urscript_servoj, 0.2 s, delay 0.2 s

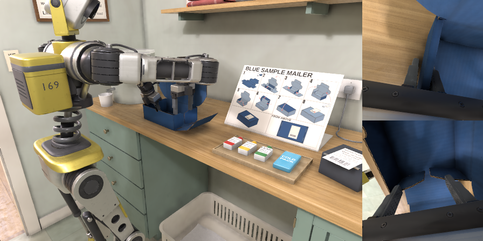R joints 82 25 -89 88 -96 88 153, 466 -82 947, -3 1 -100, 100 0 -3, 86. L joints 91 34 -118 104 -125 60 -96, 494 142 884, 42 3 -90, -1 -100 -4, 17. Torso joints 454. Base. Camera -281 -837 1304, 65 67 -36, 71 -70 -2
servoj([1.4298, 0.4392, -1.5512, 1.5358, -1.6685, 1.5328, 2.6676]) # right
rq_move(56) # right
servoj([1.5859, 0.5877, -2.0546, 1.8121, -2.1730, 1.0508, -1.6814]) # left
rq_move(216) # left
set_torso([0.454])
set_base([0.000, 0.000, 0.0000])

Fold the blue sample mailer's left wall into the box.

servoj([1.4180, 0.4319, -1.5600, 1.5130, -1.6767, 1.5224, 2.6558]) # right
rq_move(55) # right
servoj([1.5444, 0.5695, -2.0698, 1.7703, -2.2056, 1.0258, -1.6715]) # left
set_torso([0.453])
set_base([0.000, 0.000, -0.0001])
